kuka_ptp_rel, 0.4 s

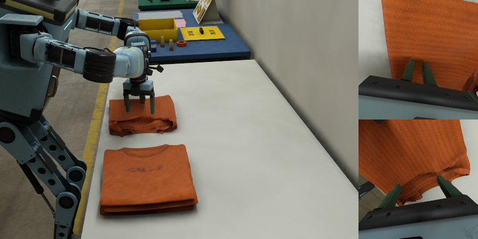R joints 105 39 -102 114 79 -77 3, 422 -153 872, 0 1 -100, 96 -29 0, 94. L joints 94 16 -92 98 72 -85 80, 426 14 848, 0 -1 -100, -6 -100 1, 22. Torso joints 451. Base. Camera 532 -1828 1584, 3 91 -41, 100 -4 -3

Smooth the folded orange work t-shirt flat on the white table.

R: PTP_REL {A1 -1.29, A2 -1.13, A3 -1.02, A4 -2.33, A5 -1.44, A6 1.61, A7 -11.48}
R: GRIP(93.5)
L: PTP_REL {A1 -2.20, A2 -0.28, A3 -1.20, A4 -1.60, A5 -2.24, A6 1.83, A7 -0.66}
